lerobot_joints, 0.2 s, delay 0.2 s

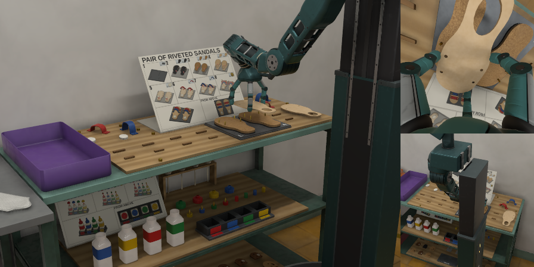R joints 91 32 69 -41 -102 -94, 3 -470 92, 0 0 -100, 99 -10 0, 112, tips 0 -64 153, 48 28 153, -64 37 154. Torso joints 721. Base. Camera 1257 1039 636, -53 -78 -32, -82 57 -1
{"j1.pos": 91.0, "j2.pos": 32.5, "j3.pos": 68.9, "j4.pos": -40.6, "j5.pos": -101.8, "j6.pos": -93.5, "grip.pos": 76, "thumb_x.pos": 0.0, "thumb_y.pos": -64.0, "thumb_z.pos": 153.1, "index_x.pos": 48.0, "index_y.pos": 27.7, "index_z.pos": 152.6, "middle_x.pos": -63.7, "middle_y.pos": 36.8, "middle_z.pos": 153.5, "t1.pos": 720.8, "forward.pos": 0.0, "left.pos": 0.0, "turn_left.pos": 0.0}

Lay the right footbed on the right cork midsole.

{"j1.pos": 92.4, "j2.pos": 32.4, "j3.pos": 66.3, "j4.pos": -40.2, "j5.pos": -98.9, "j6.pos": -92.8, "grip.pos": 66, "thumb_x.pos": 0.0, "thumb_y.pos": -50.8, "thumb_z.pos": 153.2, "index_x.pos": 39.9, "index_y.pos": 13.7, "index_z.pos": 151.6, "middle_x.pos": -55.7, "middle_y.pos": 21.8, "middle_z.pos": 155.6, "t1.pos": 720.8, "forward.pos": -0.2, "left.pos": 0.0, "turn_left.pos": 0.0}
